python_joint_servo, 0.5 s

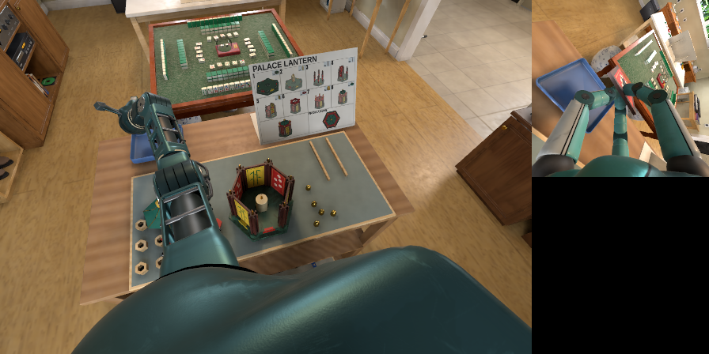R joints 11 56 39 42 -60 39, 831 -81 208, 84 -18 -51, -1 -95 32, 1, tips 0 -7 151, 11 6 153, -6 3 151. Torso joints 687. Base. Head -37 57. Camera 86 -42 768, 43 -33 -84, -60 -80 0
arm.servo_j([0.190, 0.976, 0.684, 0.741, -1.054, 0.685])
arm.gripper.move(0.001)
arm.move_thumb(0.000, -0.007, 0.151)
arm.move_index(0.011, 0.006, 0.153)
arm.move_middle(-0.006, 0.003, 0.151)
torso.move(0.687)
base.move(0.000, 0.000, 0.000)
head.move(-0.644, 0.996)

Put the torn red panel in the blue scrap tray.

arm.servo_j([0.190, 0.976, 0.707, 0.733, -1.072, 0.702])
arm.gripper.move(0.007)
arm.move_thumb(0.000, 0.007, 0.143)
arm.move_index(-0.011, -0.006, 0.138)
arm.move_middle(0.014, -0.007, 0.138)
torso.move(0.629)
